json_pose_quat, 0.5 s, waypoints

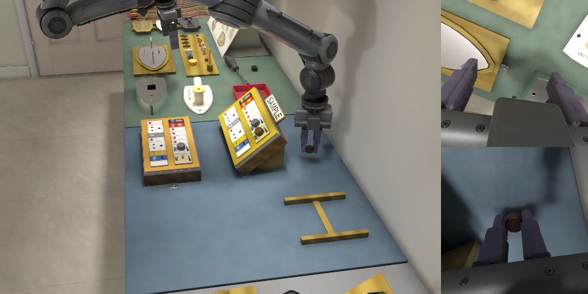R 583 -252 41, 0 0 -100, 95 -32 0, 21. L 292 357 151, 10 14 -99, 14 -98 -12, 94. Base. Camera 80 -1340 789, 19 82 -54, 97 -23 0
{"right": {"position": [0.583, -0.252, 0.041], "rotation": [0.000, 0.812, 0.583, 0.003], "gripper": 0.021}, "left": {"position": [0.292, 0.357, 0.151], "rotation": [0.066, -0.994, -0.065, -0.054], "gripper": 0.094}, "base": [0.000, 0.000, 0.000]}

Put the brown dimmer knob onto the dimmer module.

{"right": {"position": [0.529, -0.339, 0.082], "rotation": [0.001, 0.845, 0.535, 0.002], "gripper": 0.010}}
